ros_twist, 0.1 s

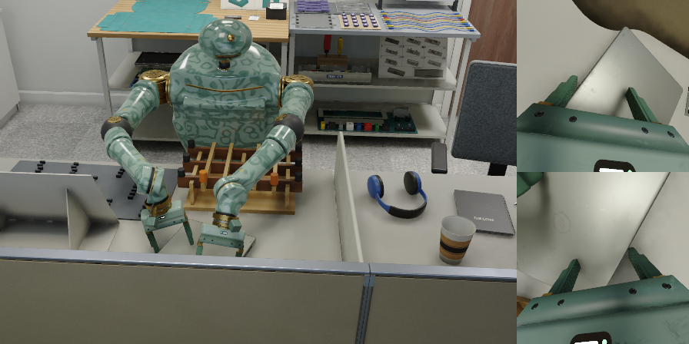R 707 -88 25, 4 23 -97, 23 -95 -22, 87. L 816 42 28, 56 -14 -81, 7 -97 22, 87. Base. Camera 1905 208 1007, -85 -5 -52, -6 100 1

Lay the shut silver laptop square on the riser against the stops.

right_twist: {linear: {x: -0.006, y: 0.016, z: 0.014}, angular: {x: 0.00, y: -0.04, z: 0.10}}
right_gripper: {position: 0.085}
left_twist: {linear: {x: -0.012, y: -0.036, z: -0.002}, angular: {x: -0.09, y: 0.03, z: 0.04}}
left_gripper: {position: 0.085}
cmd_vel: {linear: {x: 0.000, y: 0.000}, angular: {z: 0.00}}
